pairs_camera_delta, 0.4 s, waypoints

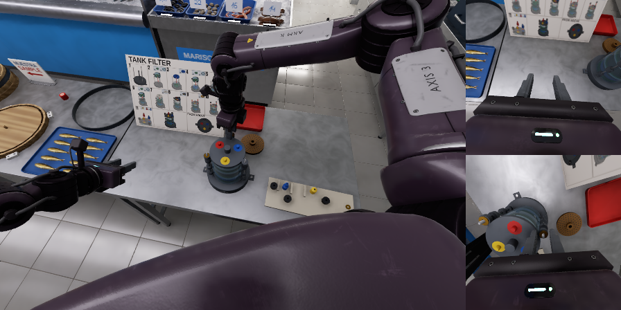R -6 -79 669, 0 52 85, 40 -78 48, 25. L -335 28 599, 14 -23 96, 98 16 -10, 40. Base. Head -17 58. Camera 713, 0 -52 -85

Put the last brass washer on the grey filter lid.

R: position x=+8 y=-15 z=-31 rotation rx=+0.0 ry=+0.2 rz=+0.2 | L: position x=+0 y=+0 z=+0 | base forward=+0 left=+0 turn_left=+0.0
